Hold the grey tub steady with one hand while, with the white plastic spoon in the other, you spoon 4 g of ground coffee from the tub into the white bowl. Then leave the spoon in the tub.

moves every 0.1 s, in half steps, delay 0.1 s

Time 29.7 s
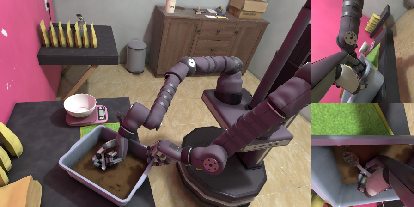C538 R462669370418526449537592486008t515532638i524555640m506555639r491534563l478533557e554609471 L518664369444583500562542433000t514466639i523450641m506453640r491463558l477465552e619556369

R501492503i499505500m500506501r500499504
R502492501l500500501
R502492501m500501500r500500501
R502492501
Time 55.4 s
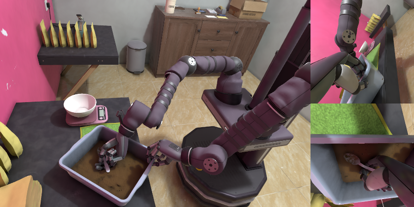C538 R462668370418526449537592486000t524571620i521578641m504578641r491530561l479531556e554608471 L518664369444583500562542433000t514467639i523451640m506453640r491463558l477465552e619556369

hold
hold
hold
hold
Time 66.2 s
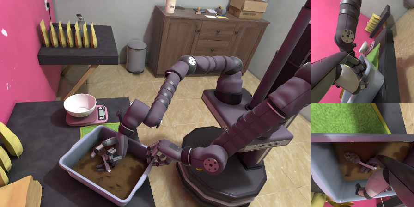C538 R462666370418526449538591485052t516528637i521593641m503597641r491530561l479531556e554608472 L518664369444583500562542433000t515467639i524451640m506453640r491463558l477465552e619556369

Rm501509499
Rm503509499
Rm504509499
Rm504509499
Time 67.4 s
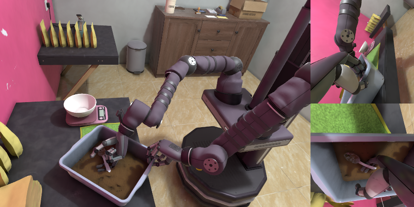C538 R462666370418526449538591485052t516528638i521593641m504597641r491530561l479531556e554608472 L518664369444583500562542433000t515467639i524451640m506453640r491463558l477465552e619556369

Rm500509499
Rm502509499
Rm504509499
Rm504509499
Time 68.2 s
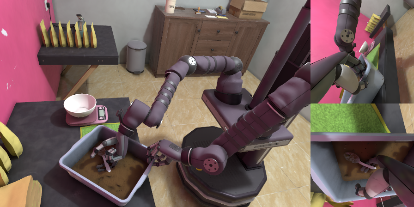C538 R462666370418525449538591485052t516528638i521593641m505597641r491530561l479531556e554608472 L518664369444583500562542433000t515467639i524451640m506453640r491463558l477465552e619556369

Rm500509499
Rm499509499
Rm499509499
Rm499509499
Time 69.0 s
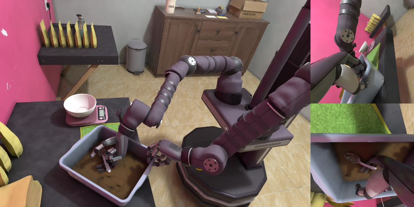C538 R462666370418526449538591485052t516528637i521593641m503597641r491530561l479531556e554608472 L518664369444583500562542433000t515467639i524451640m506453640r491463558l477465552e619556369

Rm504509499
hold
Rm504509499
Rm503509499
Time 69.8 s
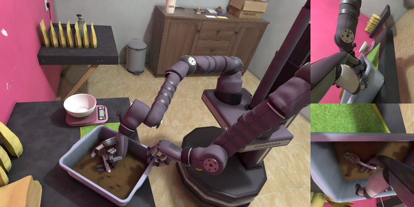C538 R462666370418525449538591485052t516528638i521593641m505597641r491530561l479531556e554608472 L518664369444583500562542433000t515467639i524451640m506453640r491463558l477465552e619556369

hold
hold
Rm501509499
Rm503509499
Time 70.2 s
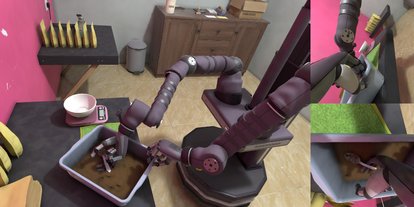C538 R462666370418526449538592485052t516528638i521593641m503597641r491530561l479531556e554608472 L518663369444583500562542433000t515467639i524451640m506453640r491463558l477465552e619556369

Rm504509499
Rm504509499
Rm504509499
hold
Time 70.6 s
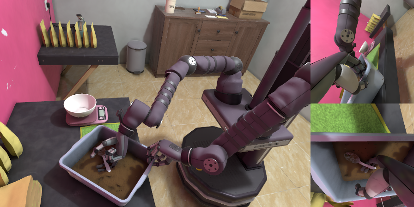C538 R462666370418525449538591485052t516528638i521593641m505597641r491530561l479531556e554608472 L518664369444583500562542433000t515467639i524451640m506453640r491463558l477465552e619556369

Rm502509499
Rm500509499
Rm499509499
Rm498509499
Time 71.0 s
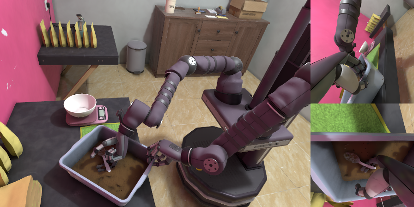C538 R462666370418525449538591485052t516528638i521593641m505597641r491530561l479531556e554608472 L518664369444583500562542433000t515467639i524451640m506453640r491463558l477465552e619556369

hold
hold
Rm501509499
Rm502509499
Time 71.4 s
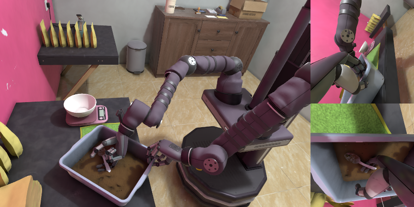C538 R462666370418526449538591485052t516528638i521593641m503597641r491530561l479531556e554608472 L518664369444583500562542433000t515467639i524451640m506453640r491463558l477465552e619556369

Rm503509499
Rm504509499
hold
hold
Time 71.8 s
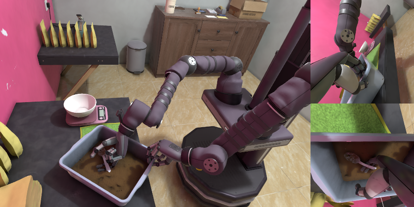C538 R462666370418525449538591485052t516528638i521593641m505597641r491530561l479531556e554608472 L518664369444583500562542433000t515467639i524451640m506453640r491463558l477465552e619556369

hold
Rm501509499
Rm500509499
Rm499509499
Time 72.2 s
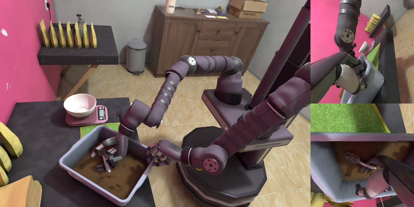C538 R462666370418525449538591485052t516528638i521593641m505597641r491530561l479531556e554608472 L518664369444583500562542433000t515467639i524451640m506453640r491463558l477465552e619556369

hold
hold
hold
hold
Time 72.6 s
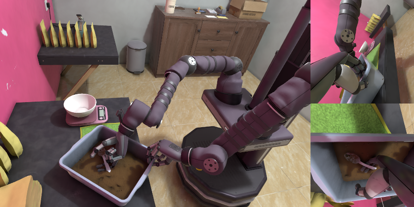C538 R462666370418526449538591485052t516528638i521593641m503597641r491530561l479531556e554608472 L518663369444583500562542433000t515467639i524451640m506453640r491463558l477465552e619556369

Rm502509499
hold
Rm503509499
hold
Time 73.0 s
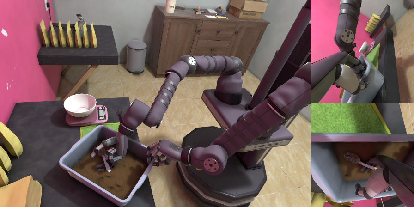C538 R462666370418526449538591485052t516528638i521593641m504597641r491530561l479531556e554608472 L518664369444583500562542433000t515467639i524451640m506453640r491463558l477465552e619556369

hold
hold
hold
R506506505m501509499 Lt495485495i497512494m500504497
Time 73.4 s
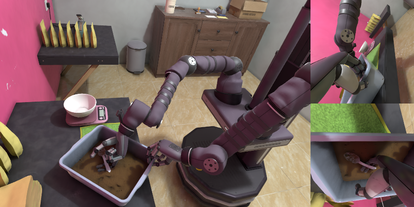C538 R462666370418525449538591485052t516528638i521593641m505597641r491530561l479531556e554608472 L518664369444583500562542433000t515467639i524451640m506453640r491463558l477465552e619556369

R508506506
R512506508m500509499
R513506509503500499500
R513506509504500497500m500509499
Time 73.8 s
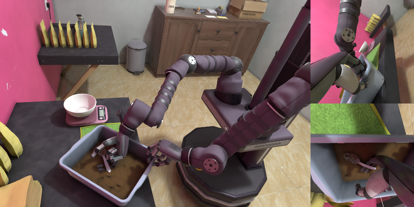C538 R463666371418525449538591485052t516528638i521593641m504597641r491530561l479531556e553606473 L518664369444583500562542433000t515467639i524451640m506453640r491463558l477465552e619556369

R513506509505500494500
R512506508506498492500
R512504508506498492500m502509499
R510504507507500495500m503509499
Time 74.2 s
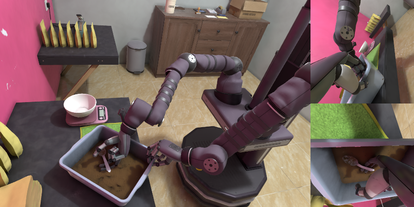C538 R465667372419530450541590487052t516528638i521593641m503598641r491530561l479531556e553605473 L518664369444583500562542434000t515467639i524451640m506453640r491463558l477465552e619556369

R510504507507500495500
Rm503509499
hold
hold
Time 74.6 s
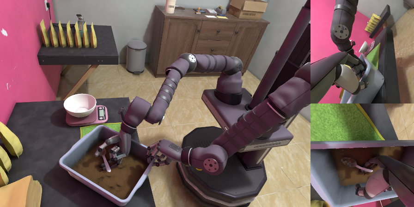C538 R466667372420534451544589489053t516528638i521593641m505599641r491530561l479531556e554605473 L518664369444583500562542434000t515467639i524451640m506453640r491463558l477465552e619556369

Rm501508500
Rm500508500
Rm499508499
Rm498507499
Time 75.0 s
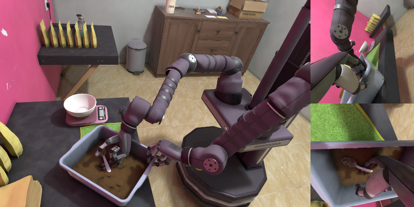C538 R466667372420534451544589490053t516528638i521593641m505599641r491530561l479531556e554605473 L518664369444583500562542434000t515467639i524451640m506453640r491463558l477465552e619556369

hold
Rm499506499
Rm500506498
Rm502506498
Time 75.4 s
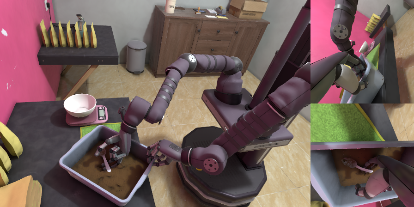C538 R466667373420534451544589490053t516528638i521593641m503599641r491530561l479531556e554605473 L518664369444583500562542434000t515467639i524451640m506453640r491463558l477465552e619556369

Rm503506499
Rm504507500
Rm504507500
hold
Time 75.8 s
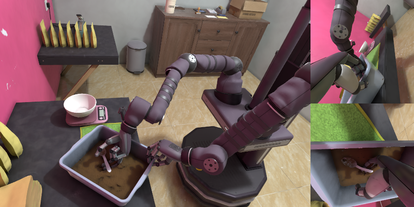C538 R466667372420534451544589490052t516528638i521593641m504598640r491530561l479531556e554605473 L518664369444583500562542434000t515467639i524451640m506453640r491463558l477465552e619556369

Rm503507500
Rm501507500
Rm500507500
Rm499507500
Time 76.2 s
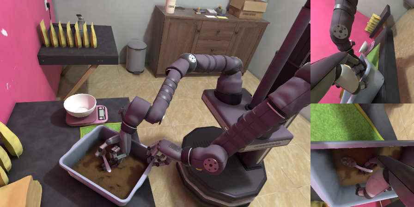C538 R466667372420534451545589489052t516528638i521593641m505599641r491530561l479531556e554605473 L518664369444583500562542434000t515467639i524451640m506453640r491463558l477465552e619556369

Rm498507500
hold
Rm499507499
Rm501507499
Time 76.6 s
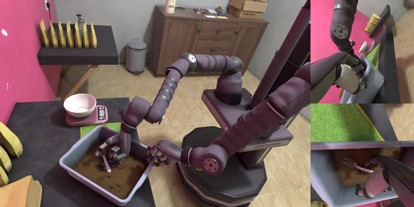C538 R466667373420534451545589490053t516528638i521593641m503599641r491530561l479531556e554605473 L518664369444583500562542434000t515467639i524451640m506453640r491463558l477465552e619556369

Rm502506498 Lt496484495m500503499
Rm503506498
Rm504506498
Rm504507499
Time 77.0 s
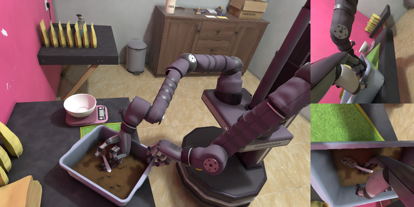C538 R466667372420534451544589490052t516528638i521593641m504598640r491530561l479531556e554605473 L518664369444583500562542434000t515467639i524451640m506453640r491463558l477465552e619556369

Rm503507500
hold
Rm500506500
Rm499506500
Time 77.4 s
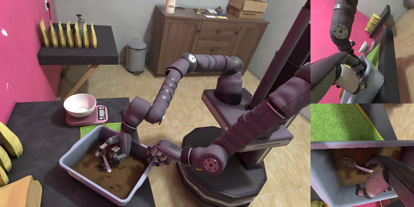C538 R466667372420534451545589489052t516528638i521593641m505598640r491530561l479531556e554605473 L518664369444583500562542434000t515467639i524451640m506453640r491463558l477465552e619556369

Rm498506501
hold
Rm499506500
Rm500506499
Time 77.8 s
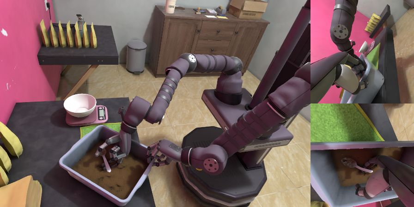C538 R466667373420534451545589490052t516528638i521593641m503598641r491530561l479531556e554605473 L518664369444583500562542434000t515467639i524451640m506453640r491463558l477465552e619556369

Rm501507499
Rm503506498
Rm504506498
hold
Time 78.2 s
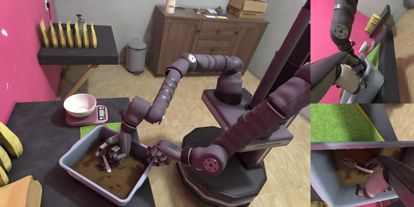C538 R466667373420534451545589490052t516528638i521593641m503598641r491530561l479531556e554605473 L518663369444583500562542434000t515467639i524451640m506453640r491463558l477465552e619556369

Rm503507499
Rm502508500
Rm501508500
Rm500507500
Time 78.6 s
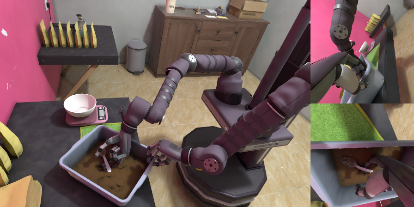C538 R466667372420534451545589490052t516528638i521593641m505598640r491530561l479531556e554605473 L518664369444583500562542434000t515467639i524451640m506453640r491463558l477465552e619556369

Rm499507500
Rm498507500
hold
hold
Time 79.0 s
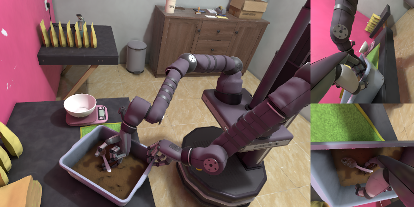C538 R466667372420534451545589490052t516528638i521593641m503599641r491530561l479531556e554605473 L518664369444583500562542434000t515467639i524451640m506453640r491463558l477465552e619556369

Rm501507500
Rm502507500
Rm503507499
Rm504506499
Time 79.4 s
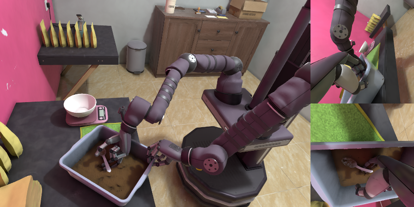C538 R466667373420534451544589490053t516528638i521593641m503599641r491530561l479531556e554605473 L518664369444583500562542434000t515467639i524451640m506453640r491463558l477465552e619556369

Rm504506498
hold
Rm502507499
Rm500508500
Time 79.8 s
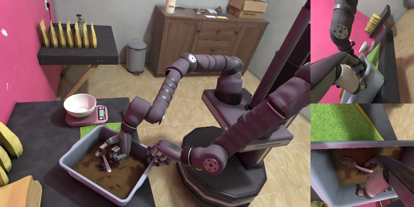C538 R466667372420534451545589490052t516528638i521593641m505598640r491530561l479531556e554605473 L518664369444583500562542434000t515467639i524451640m506453640r491463558l477465552e619556369

Rm499508500
Rm498508500
Rm498507500
hold
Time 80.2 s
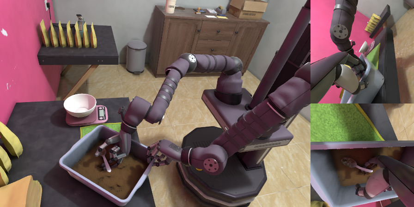C538 R466667372420534451545589490053t516528638i521593641m504599641r491530561l479531556e554605473 L518664369444583500562542434000t515467639i524451640m506453640r491463558l477465552e619556369

Rm500507500
Rm502507499
Rm503506499
Rm504506498
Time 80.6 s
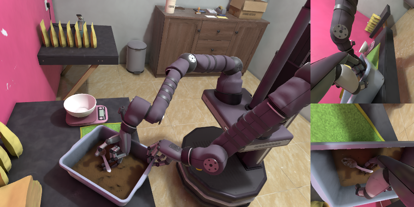C538 R466667373420534451544589490053t516528638i521593641m503599641r491530561l479531556e554605473 L518664369444583500562542434000t515467639i524451640m506453640r491463558l477465552e619556369

Rm504506498
hold
Rm502507500
Rm501507500
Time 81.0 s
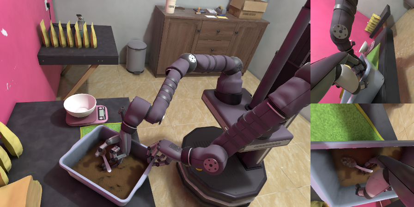C538 R466667372420534451545589490052t516528638i521593641m505598640r491530561l479531556e554605473 L518664369444583500562542434000t515467639i524451640m506453640r491463558l477465552e619556369

Rm500507500
Rm499507500
Rm498506500
hold
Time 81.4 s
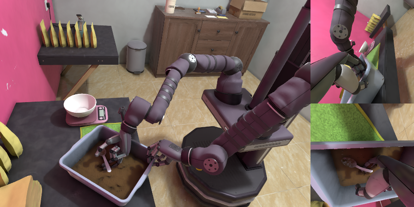C538 R466667372420534451545589490052t516528638i521593641m504598640r491530561l479531556e554605473 L518664369444583500562542434000t515467639i524451640m506453640r491463558l477465552e619556369

Rm499506500
Rm500506500
Rm502507500
Rm503507500
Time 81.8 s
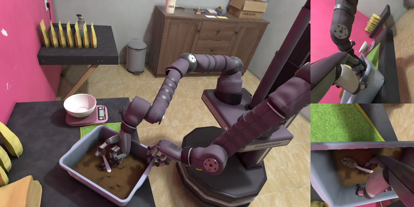C538 R466667373420534451545589490052t516528638i521593641m503598641r491530561l479531556e554605473 L518663369444583500562542434000t515467639i524451640m506453640r491463558l477465552e619556369

Rm504507499
Rm504507499
hold
Rm502507499
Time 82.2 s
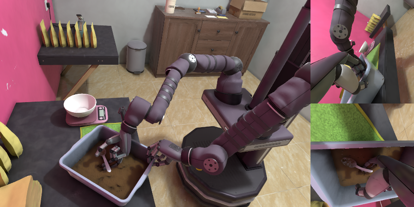C538 R466667372420534451545589490052t516528638i521593641m505599641r491530561l479531556e554605473 L518664369444583500562542434000t515467639i524451640m506453640r491463558l477465552e619556369

Rm501506498
Rm500506498
Rm499506499
Rm498508500
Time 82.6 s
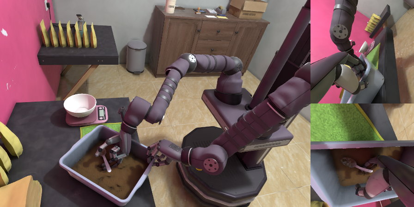C538 R466667372420534451545589490052t516528638i521593641m504598640r491530561l479531556e554605473 L518664369444583500562542434000t515467639i524451640m506453640r491463558l477465552e619556369

Rm498507500
Lt497484495m500504498
Rm501506500
Rm502506500
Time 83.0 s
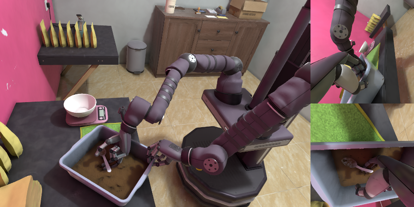C538 R466667373420534451544589490052t516528638i521593641m502599640r491530561l479531556e554605473 L518664369444583500562542434000t515467639i524451640m507453640r491463558l477465552e619556369

Rm504505501
Rm504506500
Rm504506500
hold
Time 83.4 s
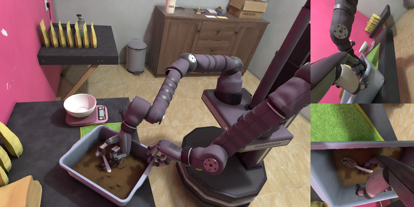C538 R466667372420534450545589490052t516528638i521593641m504598641r491530561l479531556e554605473 L518664369444583500562542433000t515467639i524451640m507453640r491463558l477465552e619556369

Rm502507499
Rm501507498
Rm500506498
Rm499506498
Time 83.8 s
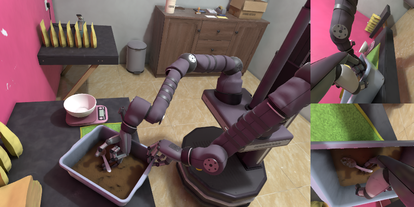C538 R466667372420534451545589490052t516528638i521593641m505598640r491530561l479531556e554605473 L518664369444583500562542433000t515467639i524451640m507453640r491463558l477465552e619556369

Rm498507499
Rm498507500
Rm499506500
Rm501506501
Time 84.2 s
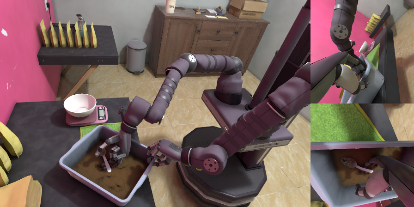C538 R466667373420534451545589490052t516528638i521593641m502598640r491530561l479531556e554605473 L518664369444583500562542433000t515467639i524451640m507453640r491463558l477465552e619556369

Rm503505501
Rm504505501
Rm504506500
Rm504506499
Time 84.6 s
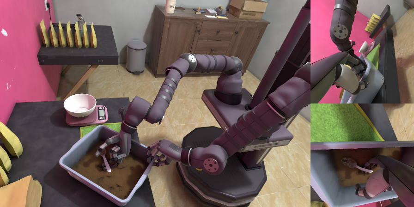C538 R466667372420534450545589490052t516528638i521593641m504598641r491530561l479531556e554605473 L518664369444583500562542433000t515467639i524451640m507453640r491463558l477465552e619556369

hold
Rm502506498
Rm500506498
R502504505502504501500m499506498
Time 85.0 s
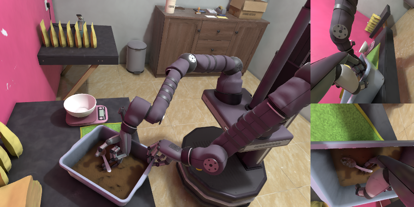C538 R466667372420534450545589490052t516528638i521593641m505598641r491530561l479531556e554605473 L518664369444583500562542433000t515467639i524451640m507453640r491463558l477465552e619556369

R506502505503506499500m498507499
R509500505504510497500m499507500
R511500505505512496500
R511498505505512496500m501505501
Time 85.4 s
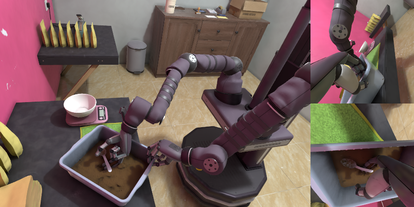C538 R467667373419536454545588489053t516528638i521593641m503599640r491530561l479531556e554605472 L518663369444583500562542433000t515467639i524451640m507453640r491463558l477465552e619556369

R510500507505512496500m502504501
R511500505503512495500m503502501
R511500505502512496500m503501500
R509500505502510496500m502500500
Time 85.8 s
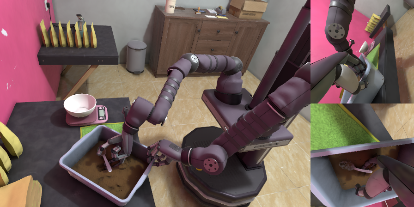C538 R468667374417540461548587487053t516528638i521593641m505600641r491530561l479531556e556604470 L518663369444583500562542433000t515467639i524451640m507453640r491463558l477465552e619556369

Rt500501500m501500499
Rm499500498
R503498504m497501498
Rm496502499 Lt498484495i497511495
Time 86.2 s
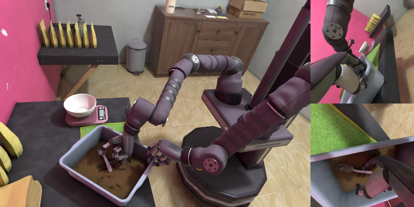C538 R469667374416541464549586486051t516529638i521593641m505598640r491530561l479531556e556604469 L518663369444583500562542433000t515467639i524451640m507453640r491463558l477465552e620556369

Rm497503500
Rm500501501
Rm502500501
hold
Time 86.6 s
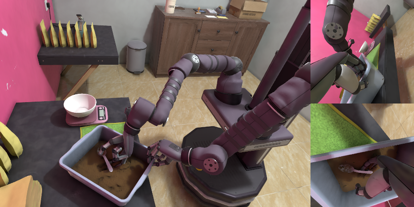C538 R469667375416541465549586486052t516529638i521593641m502599640r491530561l479531556e556603469 L518663369444583500562542433000t515467639i523451640m507453640r491463558l477465552e620556369

hold
hold
hold
hold
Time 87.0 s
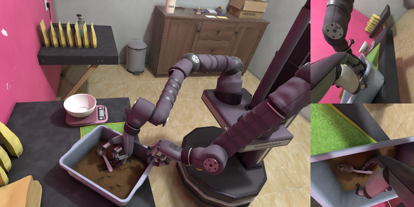C538 R469667375416541465548586486052t516529638i521593641m503599640r491530561l479531556e556603469 L518663369444583500562542433000t515467639i523451640m507453640r491463558l477465552e620556369

hold
hold
hold
hold
